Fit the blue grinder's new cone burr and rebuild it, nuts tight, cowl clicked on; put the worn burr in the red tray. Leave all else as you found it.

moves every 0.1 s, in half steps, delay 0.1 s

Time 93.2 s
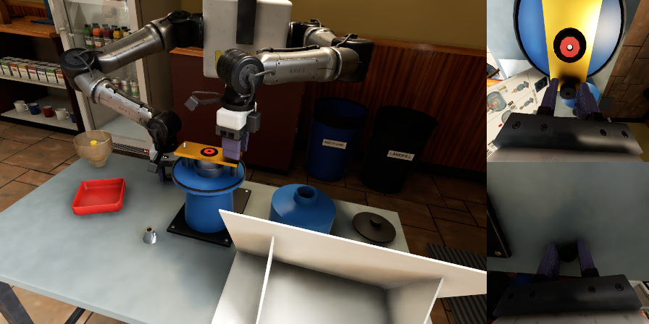C533 R450637433500600500400500496032e381566470 L501584389500600500558500582032e569537434

L500500500500612500500e502502501
L499500502498612499500
L500500500498612499500
L500500500501610498500e496500500
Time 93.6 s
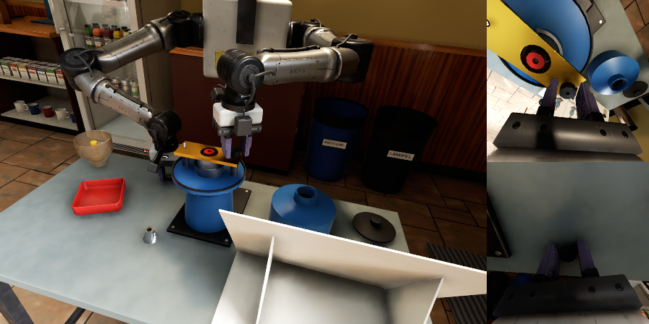C533 R450637433500600500400500496032e381566470 L501584389500600500599500512032e569538434

L500500500500610500500
L500500500500612500500
L500500500500612500500e500498500
L500500500500612500500
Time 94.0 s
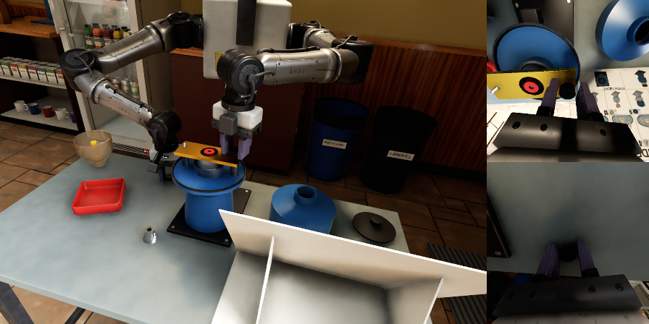C533 R450637433500600500400500496032e381566470 L501584389500600500576500435032e569538434

L500500500500612500500
L500502500500610500500e502502501
L500500500498612499500
L500498500498612499500
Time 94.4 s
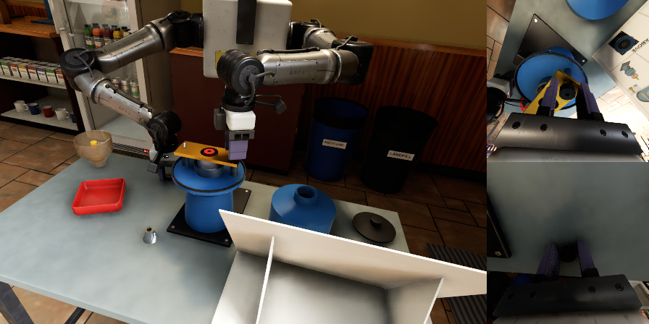C533 R450637433500600500400500496032e381566470 L501584389500600500503500400032e569539434

L500500500500612500500e502498501
L500500500500612500500
L501500498500610500500
L500500500500610500500
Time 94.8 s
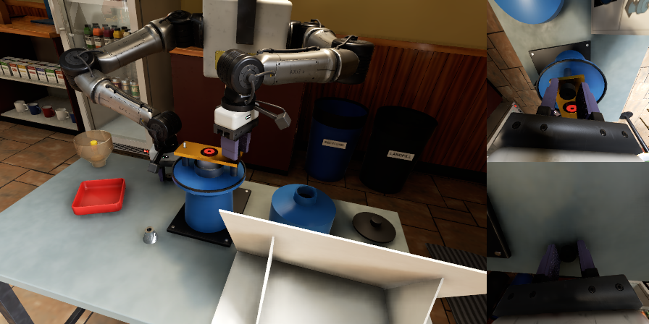C533 R450637433500600500400500495032e381566470 L501584389500600500428500431032e569539434

L500500500500612500500e502500501
L500500500500612500500
L500500500498610499500
Re498500499 L499500502500608500482e500498500
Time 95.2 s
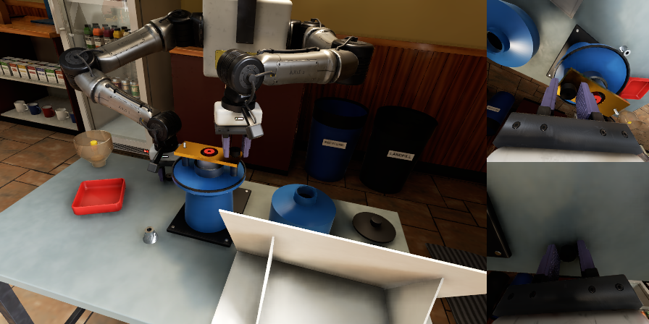C533 R450637433500600500400500496032e381565470 L501584388500600500400500507032e569540434

L500500500500594500500
L500500500500572500500
L500500500500540500500
L500500500500510500500
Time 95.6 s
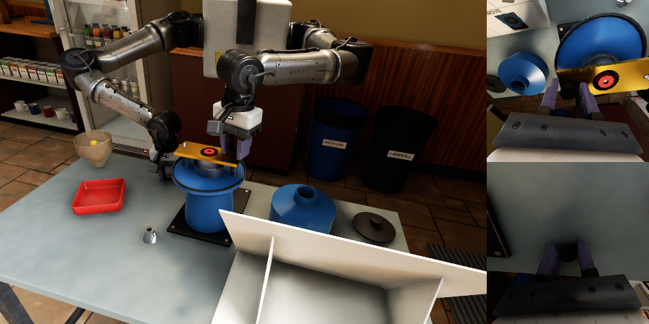C533 R450637433500600500400500496032e381565470 L501584389500600500423500564025e569539434

L501500498500476500500
L501500498500446500500
L501500498500420500500e502494501
L501500498500402500500
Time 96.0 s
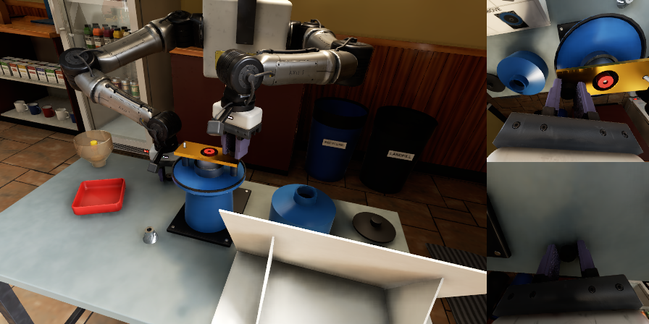C533 R450637433500600500400500496032e381565470 L501584389500600500410500543024e569539434

L501500498500394500500
L501500498500392500500
L501500498500394500500e500496500
L501500498500394500500
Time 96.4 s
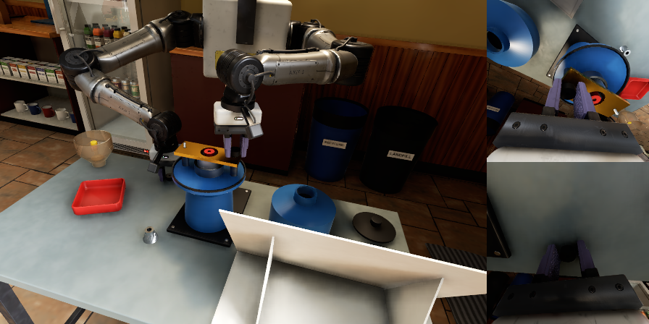C533 R450637433500600500400500496032e381565470 L501584389500600500406500466024e569539434

L501500498500392500500
L501500498500392500500e502496501
L501500498500394500500
L501500498500394500500
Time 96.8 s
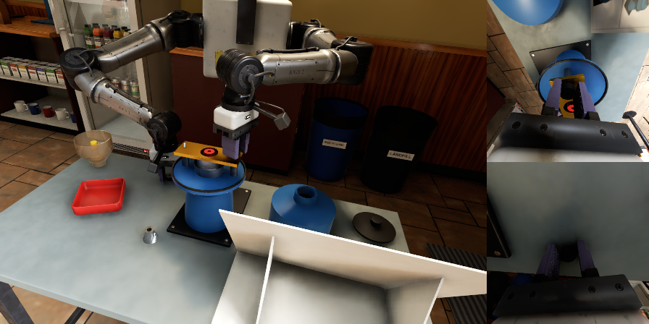C533 R450637433500600500400500495032e381566469 L501584389500600500458500409024e569538434

L501500498500392500500
L501500498500392500500e500492500
L501500498500394500500
L501500498500392500500
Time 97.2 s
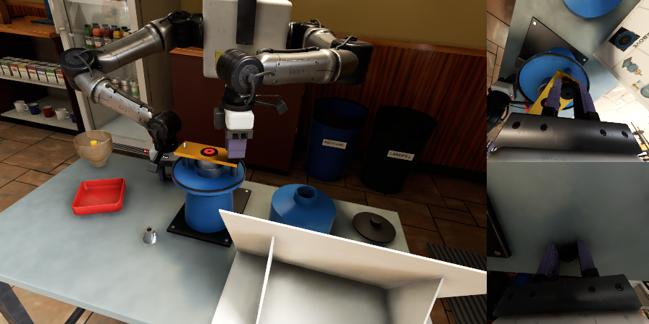C533 R450637433500600500400500496032e381565470 L501584389500600500536500407024e569538434

L501500498500392500500
L501500498500394500500
L501500498500394500500e500494500
L501500498500394500500
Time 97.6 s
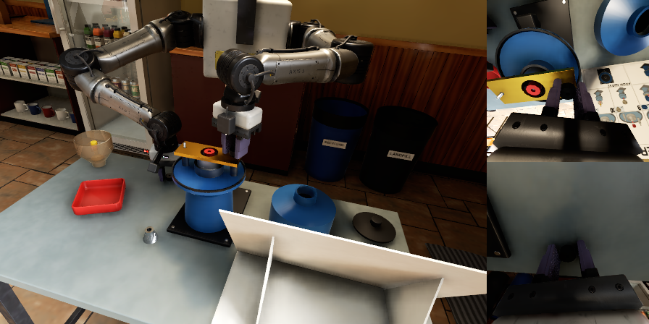C533 R450637433500600500400500496032e381565469 L501584389500600500592500460024e569538434

L501500498500392500500
L501500498500392500500
L501500498500394500500e502496501
L501500498500394500500
